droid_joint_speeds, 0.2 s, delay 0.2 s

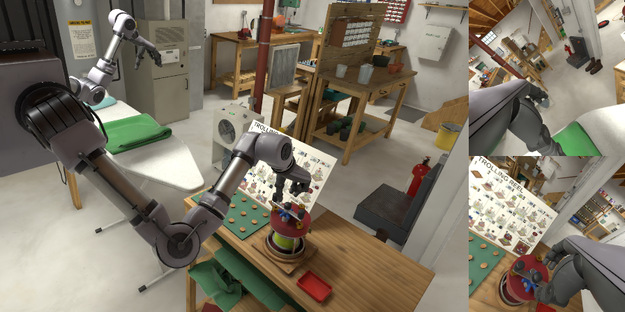R joints 19 42 107 37 -86 16, 538 -468 249, 0 0 -100, 100 -9 0, 42, tips 15 18 124, 23 75 125, 5 75 125, -11 40 66, -27 38 59. L joints 53 27 97 28 -112 3, 593 425 416, 0 0 -100, -100 0 0, 96, tips 15 12 123, 26 -105 124, 5 -106 125, -16 -106 122, -40 -102 103. Torso joints 804. Base. Camera -107 -871 805, 61 61 -51, 73 -68 7

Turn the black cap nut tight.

[-0.44, 0.83, 0.35, 0.48, 0.46, 0.57, 0.38, 0.000, 0.000, 0.000, 0.000, 0.000, 0.000, 0.000, 0.000, 0.000, 0.000, 0.000, 0.000, 0.000, 0.000, 0.000, 0.00, 0.00, 0.00, 0.00, 0.00, 0.00, 0.00, 0.000, 0.000, 0.000, 0.000, 0.000, 0.000, 0.000, 0.000, 0.000, 0.000, 0.000, 0.000, 0.000, 0.000, 0.000, 0.000, 0.000, 0.000, 0.00]
